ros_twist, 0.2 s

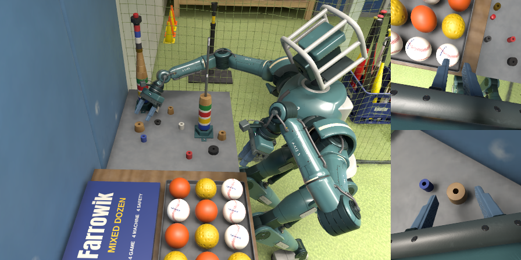R 682 -282 73, 53 46 -71, 66 -75 0, 67. L 345 249 294, 42 -6 -91, -13 -99 0, 24. Base. Camera 598 928 1030, -11 -74 -66, -99 12 2

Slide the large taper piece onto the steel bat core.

right_twist: {linear: {x: 0.002, y: 0.003, z: -0.001}, angular: {x: 0.00, y: 0.00, z: 0.00}}
right_gripper: {position: 0.067}
left_twist: {linear: {x: 0.000, y: 0.000, z: 0.000}, angular: {x: 0.00, y: 0.00, z: 0.00}}
left_gripper: {position: 0.024}
cmd_vel: {linear: {x: 0.000, y: 0.000}, angular: {z: 0.00}}
